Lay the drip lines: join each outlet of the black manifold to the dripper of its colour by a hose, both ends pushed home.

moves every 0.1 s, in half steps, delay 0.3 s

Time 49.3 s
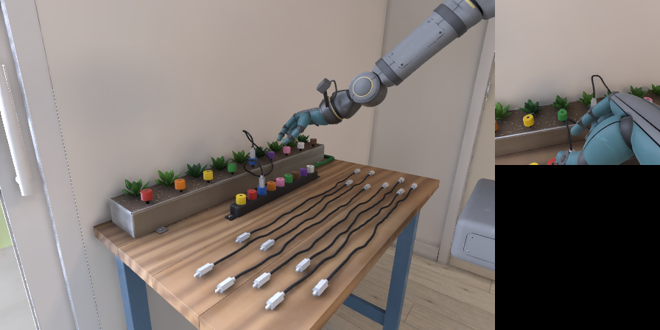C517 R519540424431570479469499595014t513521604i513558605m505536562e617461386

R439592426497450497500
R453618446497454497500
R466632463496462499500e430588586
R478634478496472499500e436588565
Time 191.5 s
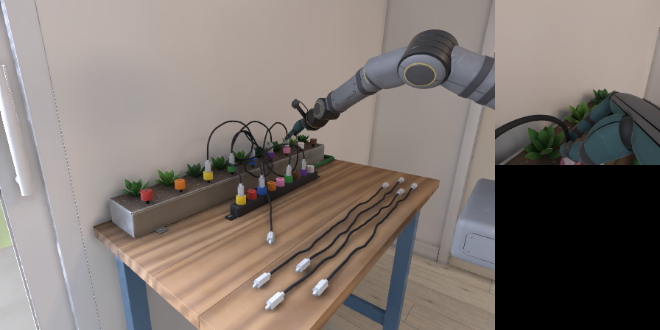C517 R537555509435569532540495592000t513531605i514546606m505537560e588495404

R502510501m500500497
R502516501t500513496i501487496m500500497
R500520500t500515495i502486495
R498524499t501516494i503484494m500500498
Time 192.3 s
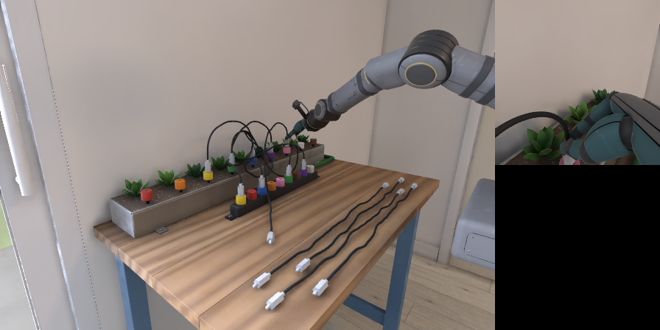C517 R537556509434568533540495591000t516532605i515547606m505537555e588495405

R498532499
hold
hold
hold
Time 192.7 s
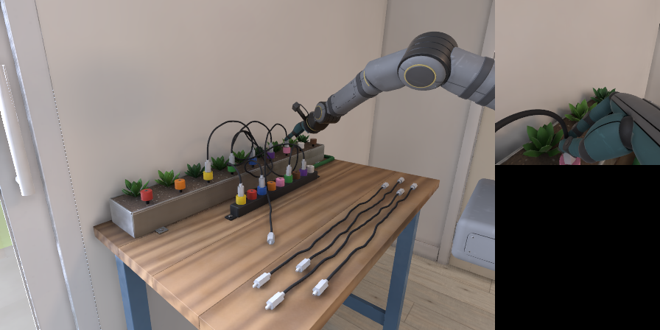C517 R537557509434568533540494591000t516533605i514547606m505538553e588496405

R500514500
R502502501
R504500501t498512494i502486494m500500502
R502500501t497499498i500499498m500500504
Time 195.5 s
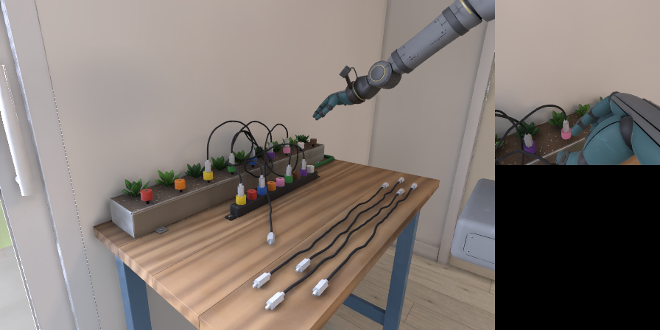C517 R553533476429570503501497600013t512521604i513558605m505536562e632460400

R454520412496446501500
R446514416497446501500
R441510420497446501500
R436508423497446501500
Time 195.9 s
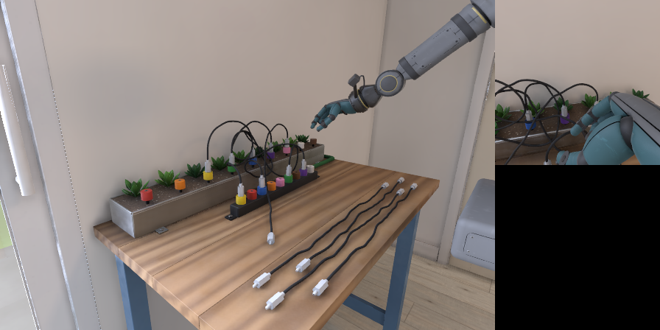C517 R549538460432571482473499596013t512521604i513558605m505536562e641461406

R433508424496448501500
R429508423496448499500
R428508420496448499500
R426510420498448499500
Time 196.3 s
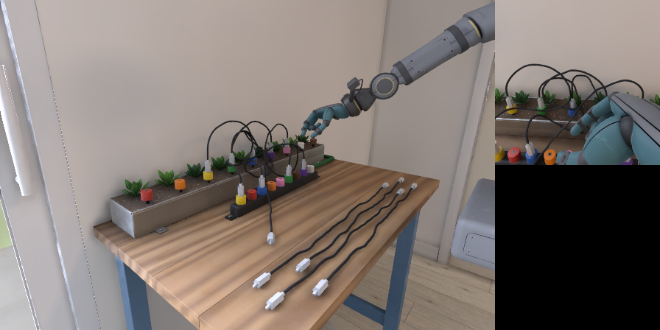C517 R540540447440571463447500585013t512521604i513558605m505536562e647469418

R425510417498448499500
R424520415499448497500
R422530412499448497500
R427554416499448497500
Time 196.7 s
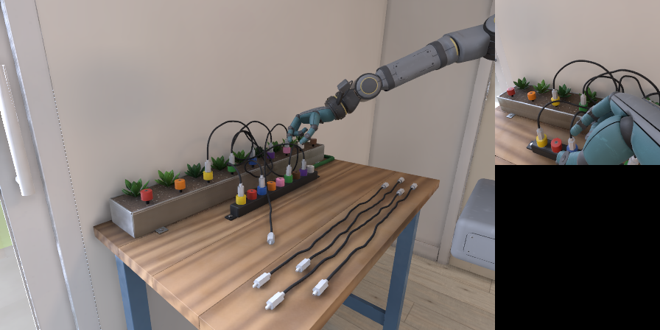C517 R528542432455570445424501564013t512521604i513558605m505536562e644485434

R431580424499448497500
R444608436501452498500
R456626451501456498500
R467630461500468500500e437618498
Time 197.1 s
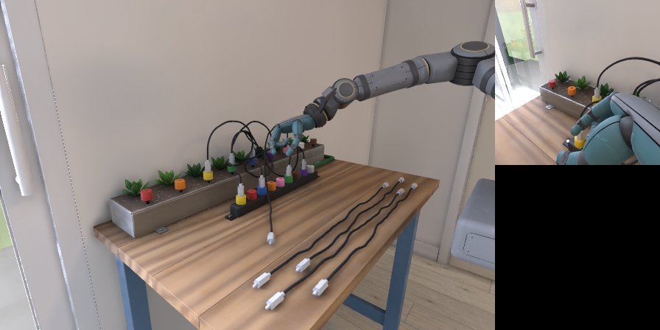C517 R518547420471570435410503544013t512521604i513558605m505536562e635496440

R477624469500480500500e450598491
R481606475e468574489
R488586481e476554490
R491558489
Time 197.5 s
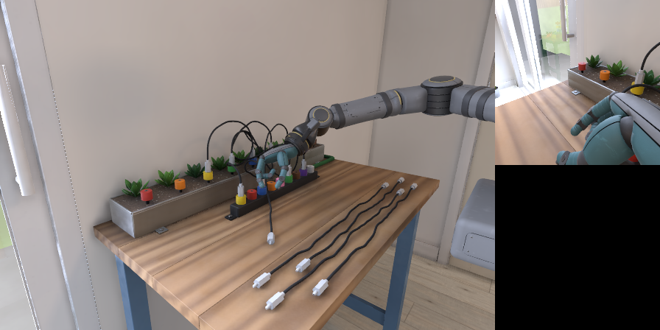C517 R511567411487570430402504522013t512521604i513558605m505536562e620519442

hold
hold
hold
hold
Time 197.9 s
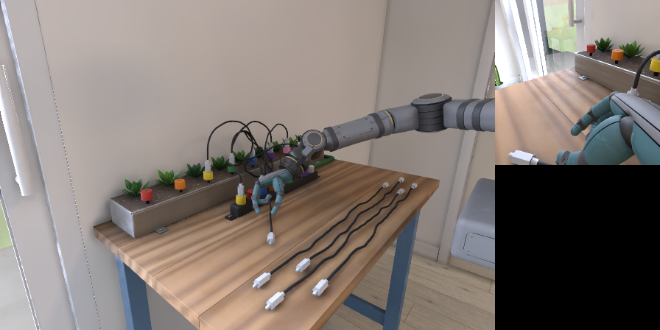C517 R509579409488571430402504520013t512521604i513558605m505536562e617527440

hold
R506492483500494500500
R513488468500488500500
R517494455500484500500
R517502455500484500500
R513506468
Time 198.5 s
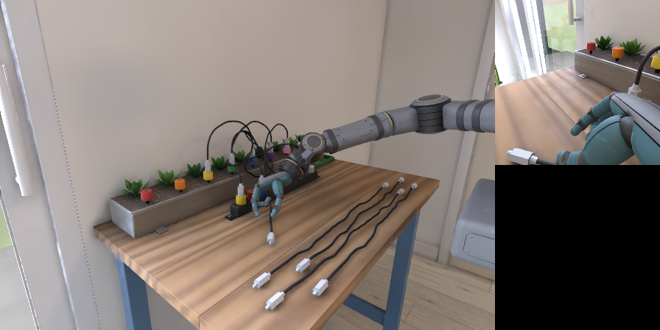C517 R510579408488571430402504520013t512521604i513558605m505536562e617527440

R506504481
R503502492
hold
hold
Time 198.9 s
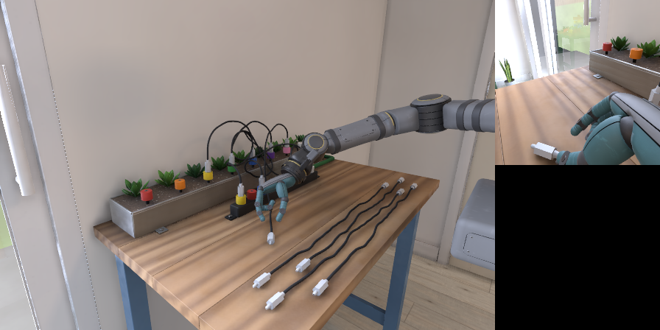C517 R512579402494571430401504512013t512521604i513558605m505536562e617527440

hold
R499502497499500496500t500501500i500498500
R498504493499500491500t501507499i501493499m500500499
R498508489499500485500t500501500i500499500m500501500
R496508486498500482500t501510498i501490498m500500499
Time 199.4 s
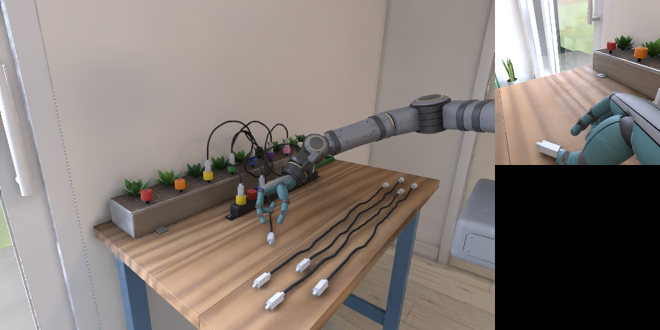C517 R512579401495571430401504511013t512521604i513558605m505536562e617527440

R494510485497500478500t500498501i499502501m500500501
R495510484497500478500
R494514481496500480500
R494516479499500485500i500503500
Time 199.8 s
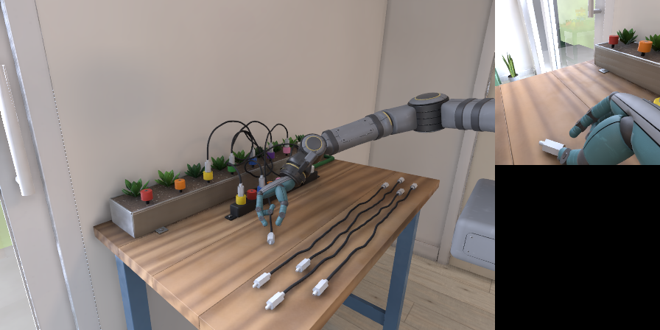C517 R512580399500570429401511511005t513527603i513551604m505537562e613525438

R497520484
R497522490
R494518498
R489510501
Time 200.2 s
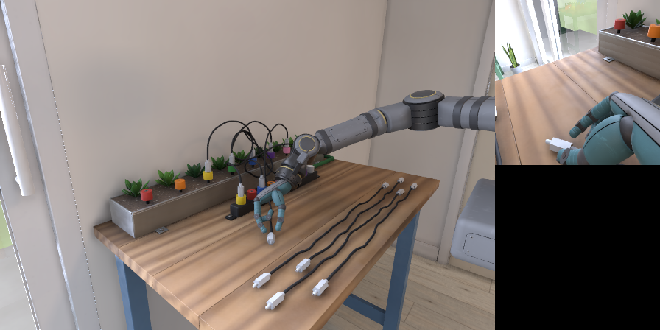C517 R511583396507569428403521511010t513523605i513555606m505536563e609524436

R485504501
R482502502
R482502502i499503501
R482502502499500502500i499504501
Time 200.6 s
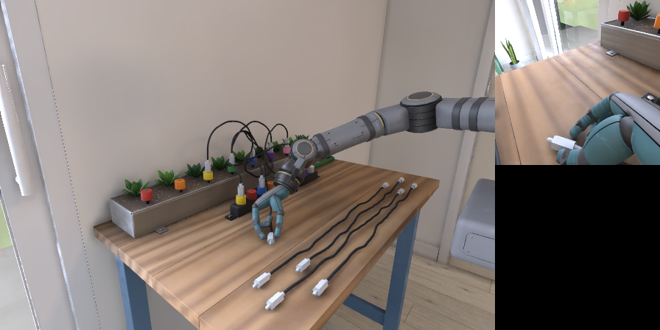C517 R510585395508569428403522511010t513523605i513554605m505536563e607525435

R491504501501500511500
R499508502502500524500i499506501
R506508500504500531500i498506501
R506508500504500531500i498507501
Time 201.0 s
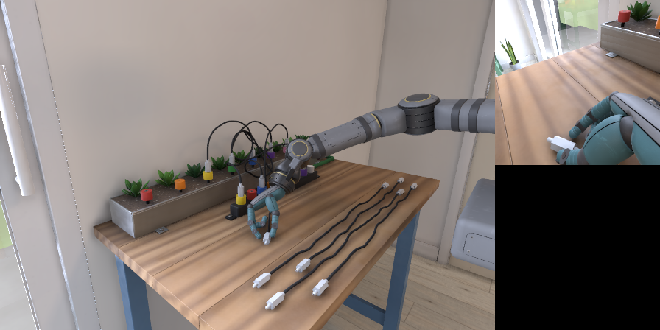C517 R508585396508569428403522511010t513523605i513553605m505536563e605526433

R504506501503500522500t500501499i499502501
Ri499498501
Ri500498501
Ri500497500
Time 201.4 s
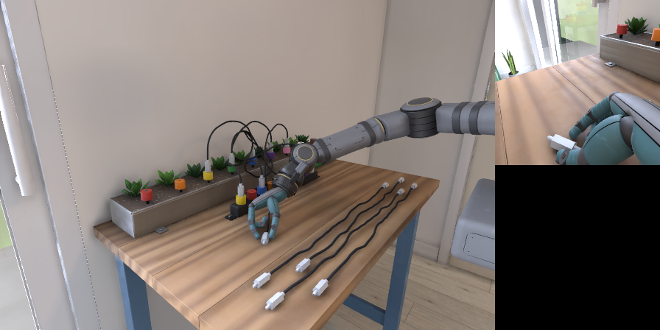C517 R508586396497570429401507511010t513523605i513553605m505536563e610529436

Rt499499500i500495500
hold
Ri500495500
Rt500506499i500494498m500500499
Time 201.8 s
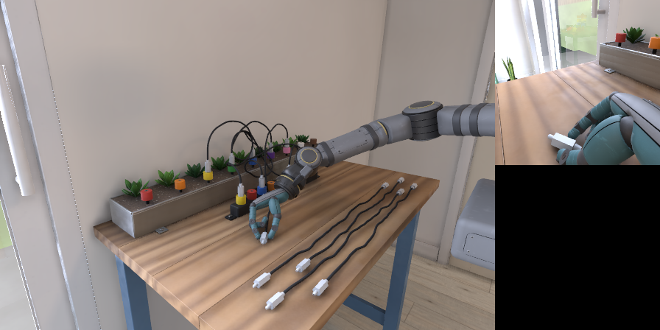C517 R507586396494570429401503511008t513523604i514551605m505536563e611530437

Rt502519495i503482492m500500498
Rt503530488i505473484m500500497
Rt504532486i506471482
Rt503532485m500500497
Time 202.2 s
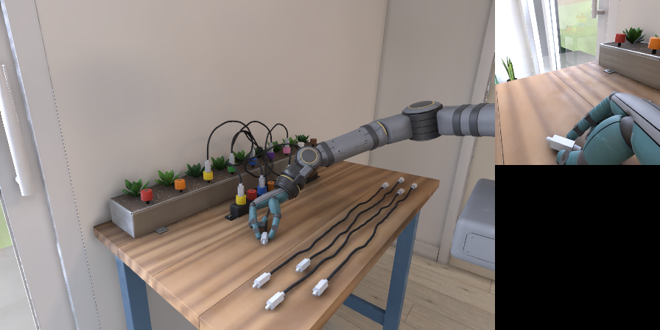C517 R507586396494570429401503511008t513522604i514548606m505536563e611530437

Rm500500497
hold
Rm500500497
hold
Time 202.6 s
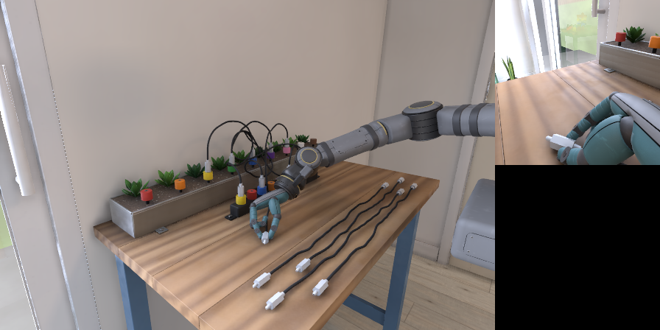C517 R508586396495571429401504511004t513525604i514545605m505537558e611530437

hold
R502484501t503529487i505475485m500500498
R500462500t503527488i505476487m500500498e502480505
R500430500506496500500t503526489i505477488m500500498e506452506
R497406501513494500500t504520493i503484492m500501498
R497390503526488498500t503512497i501491497
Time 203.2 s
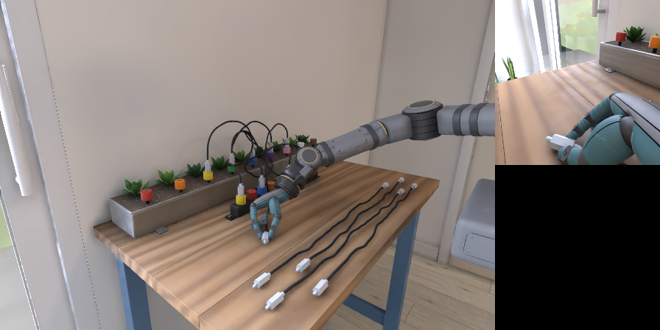C517 R508585396495571429401504511004t512525604i514545605m505537555e611529437

R498386506537484498500t503511497
R504392514543482498500i501491497e493402485
R512402525547480499500e503412484
R522418535546480501500
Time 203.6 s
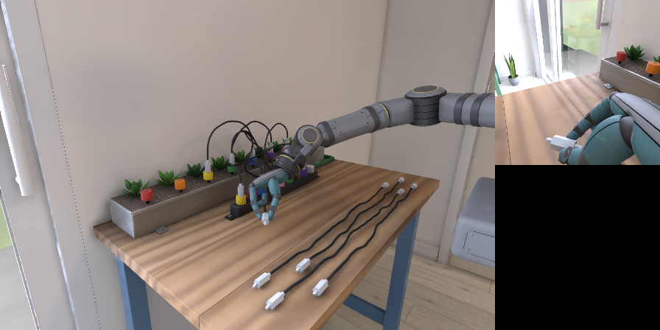C517 R507570396498578437400503507005t512525604i514547605m505538553e610517437

R527430543546480503500t503514496i502488495
R532444547547480504500t503511497i502490496
R536452550547480504500
R538460551547480505500i501491497
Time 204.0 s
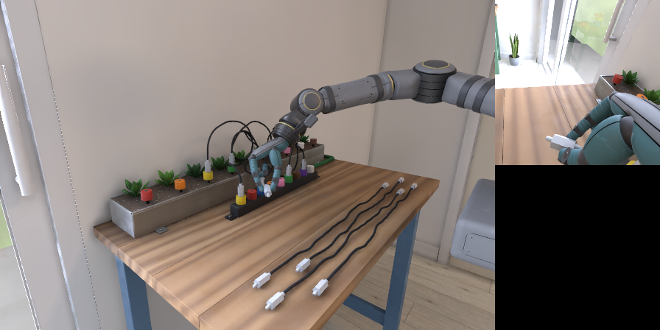C517 R510557401504591458400503497005t512525604i513547605m505538553e611504435

R539464552547480505500i501491497
R539470552546480507500
R539472552546478507500
R539476553547478510500
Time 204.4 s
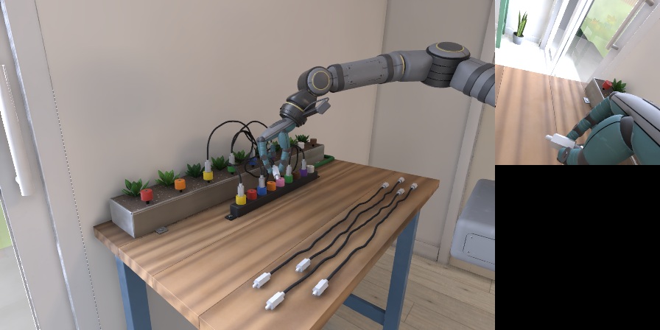C517 R515550410504598482401502487005t513525604i513547605m505538553e616495434

R538480555547478512500e547468499
R537488557546480514500
R537494559544480513500
R536502563544480513500
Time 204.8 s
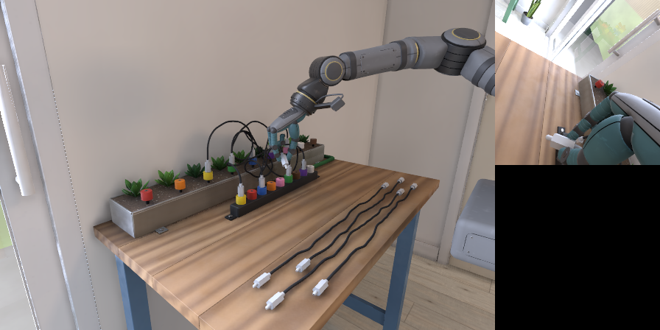C517 R521546419499600508403501476005t513525604i513547605m505538553e623488433

R535508565544480515500
R534518569545480517500
R532528572544480519500e544484496
R529538576544480519500e535490497
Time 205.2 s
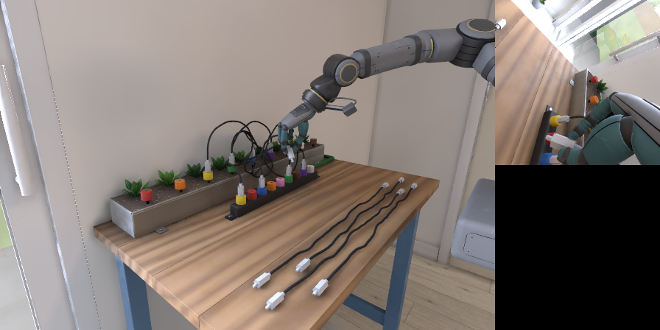C517 R526546429490595530406501466005t513525604i513547605m505538553e631484433

R523544580542480519500
R511552584540480520500
R497558588536480519500
R479564580526484515500
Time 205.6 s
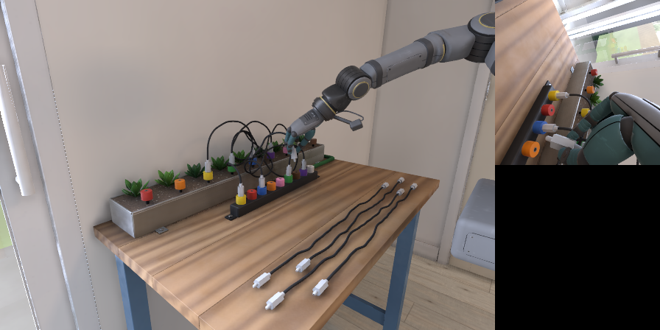C517 R530551441476583550410500456005t513525604i513547605m505538553e637482432

R467564567
R468560544t502514496i502488495
R479552524504498501500t502512497i502490496
R490534511
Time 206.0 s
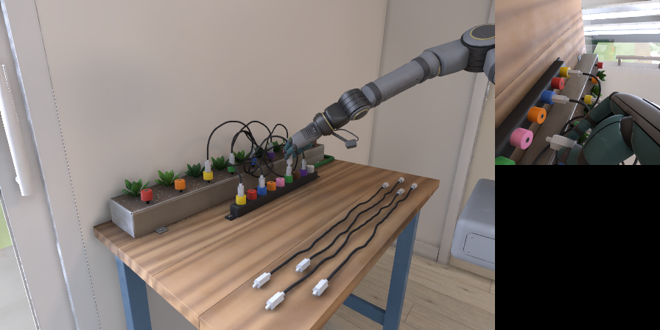C517 R527559454464572559414500448005t513525604i513547605m505538553e637491438

Rt502511497i502491497
R499506502i501491497
hold
hold
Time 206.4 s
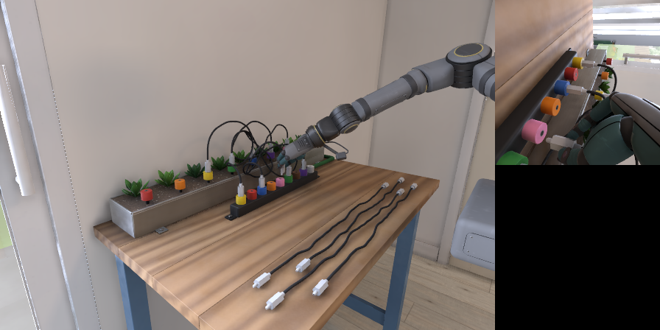C517 R525566457463571560415500447005t513525604i514547605m505538553e634498441

hold
R498500499496500499500
R494502498494500500500
R492502497492500499500
R492502497492500499500
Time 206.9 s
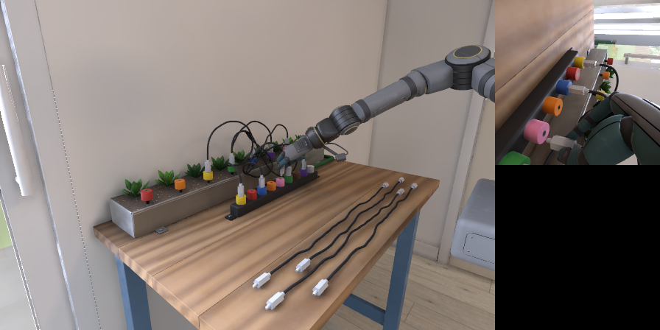C517 R525566457463571560415500447005t513525604i513547605m505538553e634498441

hold
hold
hold
hold
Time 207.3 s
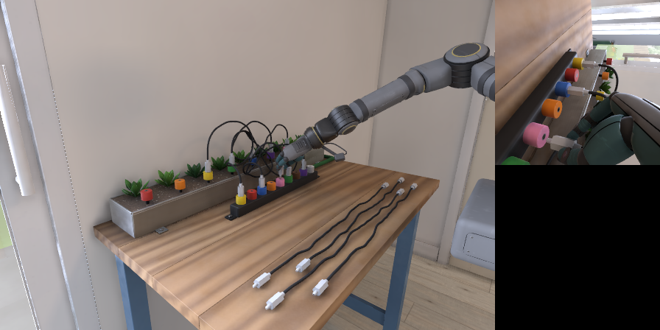C517 R524567457463573557415499447005t513525604i513547605m505538553e632496440

hold
R500502500498502499500
R502502501
R502504501497500497500
R502506501
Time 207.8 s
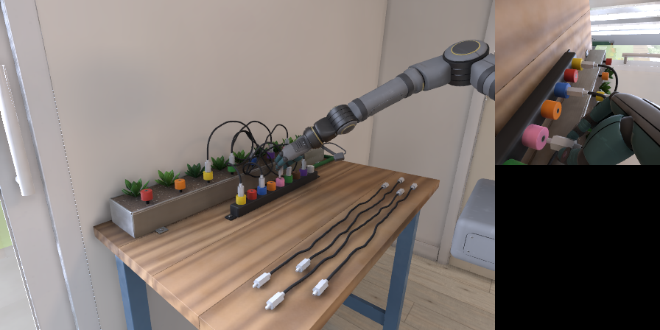C517 R523567456463574557415498447005t513525604i513547605m505538553e632496439

R500508500
R500508500500500500500
R502508501
R502508501
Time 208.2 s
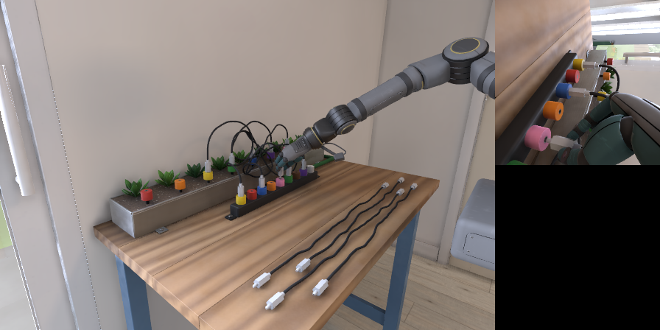C517 R524568456465575556415499448005t513525604i513547605m505538553e630495439

Rt503513496i502490496
R501506503t503515495i502488495
Rt504517494i503485494
Rt504519493i503483492
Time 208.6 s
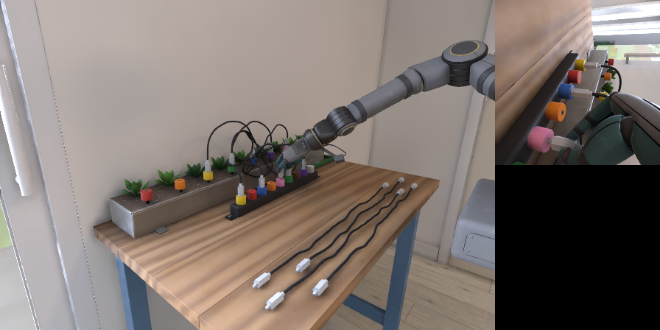C517 R524569456464575556415498448005t512525604i513547605m505538553e631496440

Rt505521492i504480491
Rt505522491i502478489
Rt506526489i504474486
R502506505t507531484i507470482
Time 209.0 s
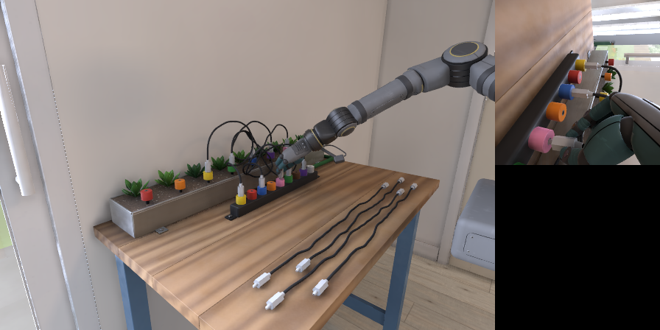C517 R524569456464575556415498447004t512526604i515547605m505538553e631497440

R504508508t507532484i507470481
R503512510t507533483i507468481
R503514510i507468480
R505516510
R505518510
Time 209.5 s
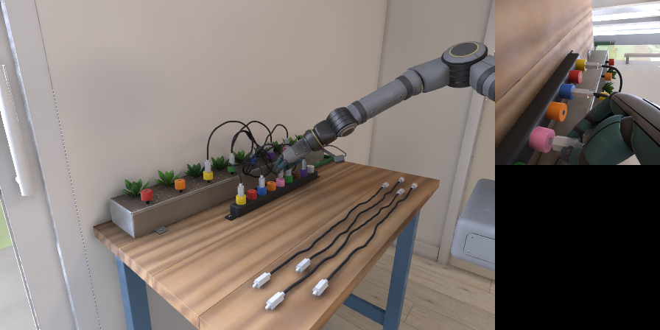C517 R524569456464575556415498447003t511527603i514547605m505538553e631497440

R507520511
R507522511
hold
R505518510
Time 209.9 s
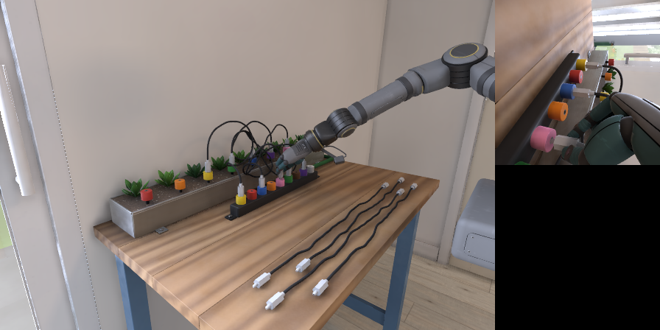C517 R524570456463575556415498447002t510528603i513548606m505538553e632498440

Rt506531484i508466478
hold
hold
R502508507
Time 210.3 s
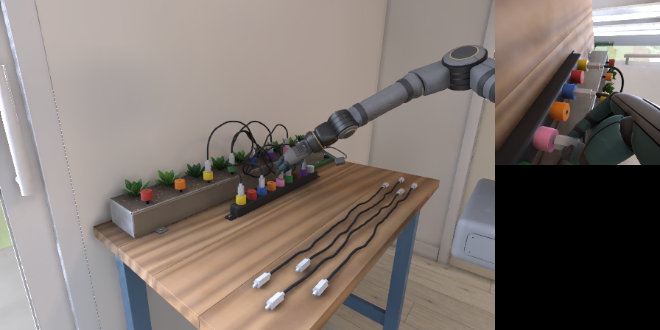C517 R524570457463574556415498447002t510528603i513548606m505538553e632499441

R501502503t506524490i506473486
R499500502t502509498i502490497
Rt500499500i500501500
Ri500501500
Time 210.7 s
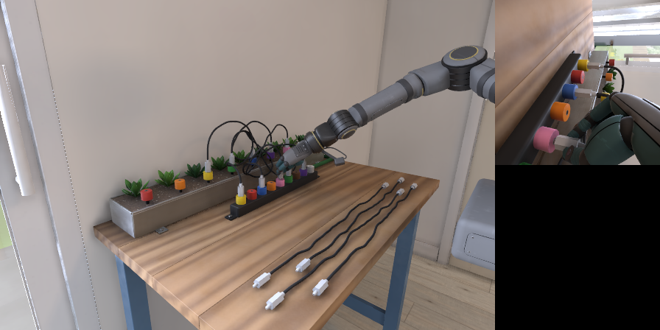C517 R524570456463575556415498447002t509528603i513548606m505538553e632499441

Rt500499499i500502499
Rt500498499i500502499
Rt500495500i499506499m500500501
Rt502495501i499506500m500500503
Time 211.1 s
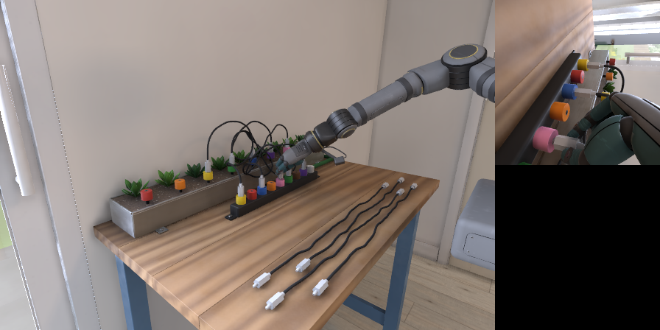C517 R524570457464575556415498448005t509526603i513550606m505538553e632498440

R500498500t502497501i499504500m500499504
R502490501499500502500t503501501m500499506
R501482503499500504500t502502501m500500504
R502476505498500506500m500501503
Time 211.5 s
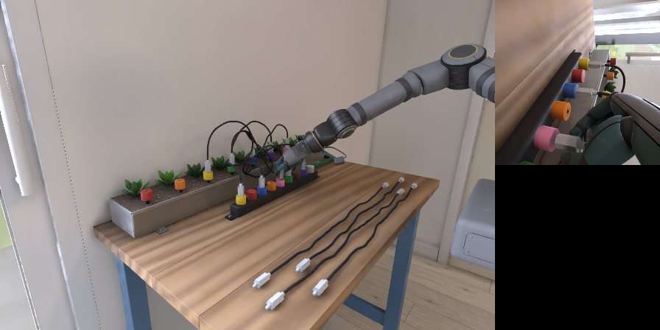C517 R524570457465575556415499448012t510522603i513555605m505538554e632498440

R502474505496500505500m500500502
Rm500500503
R501488503
Rm499500503
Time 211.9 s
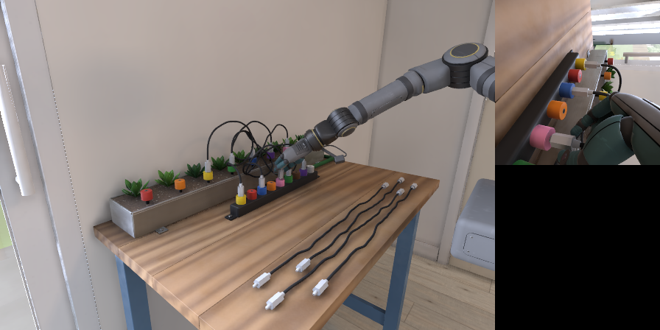C517 R524568457463575555415497448011t512523604i512556605m506537559e633496440

Rm499500503
hold
Rm500500502
hold
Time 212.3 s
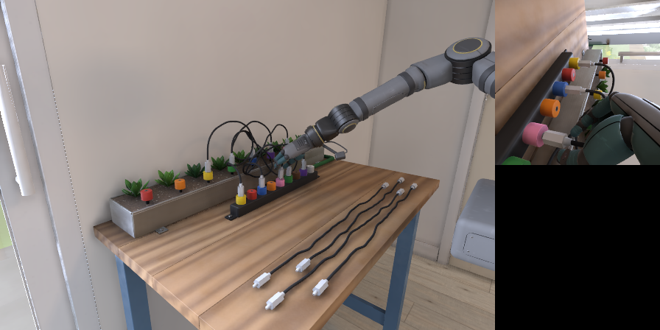C517 R524566457462575554415495448011t512523604i512556605m505537562e632495439

R503502499
R505502498t500503500i500498500m500500499
Rt500505500i500496500
Rm500500498
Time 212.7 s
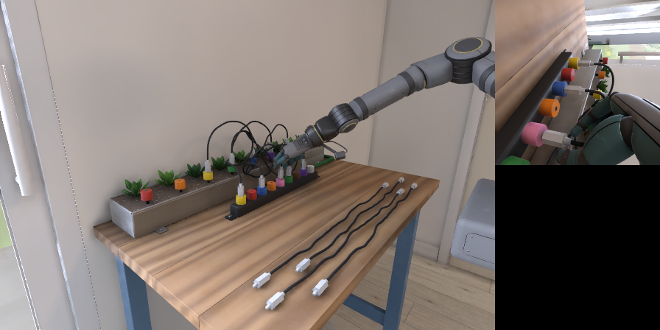C517 R524566457462575554415495448011t512523604i512556605m505536564e633495439

R503500499t500505500i500495500
Rt500505500i500495500
hold
Rt500499500i500495500
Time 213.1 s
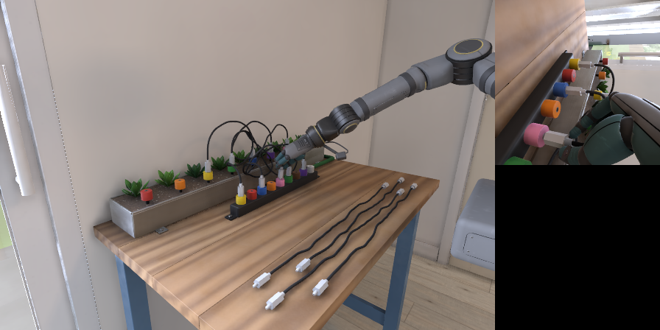C517 R525566457462575554415495448004t513528605i513552605m505536562e633495439

Rt501504499i501496499
Rt501509497i501492497m500500498
Rm500500497
Ri501493498
